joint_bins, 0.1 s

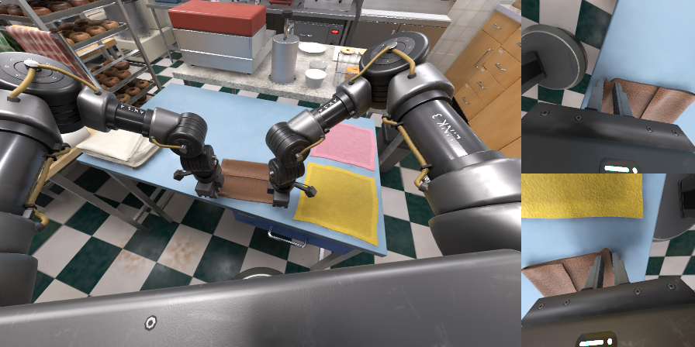R joints 99 8 -122 121 -61 -10 123, 399 -102 855, 5 -1 -100, -97 24 -5, 17. L joints 98 15 -121 112 -60 -6 80, 455 126 855, 5 -2 -100, 97 -25 5, 18. Torso joints 734. Base. Head -6 54. Camera 122 -7 1420, 58 -6 -81, -10 -100 0

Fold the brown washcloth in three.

128 129 128 128 128 128 127 35 128 128 128 127 128 129 127 38 128 128 128 128 128 128
